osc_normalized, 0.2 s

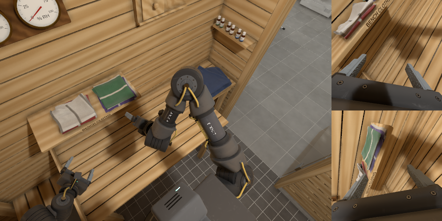R 550 -162 387, 87 0 -49, -41 -55 -73, 100. L 548 160 320, 67 -52 -53, -73 -32 -61, 100. Base. Camera 122 47 1189, 39 -37 -85, -66 -75 2

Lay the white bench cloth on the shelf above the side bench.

[0.010, -0.004, -0.001, 0.000, 0.000, 0.000, -0.81, 0.010, -0.003, -0.003, 0.000, 0.000, 0.000, -0.81, 0.000, 0.000, 0.000]
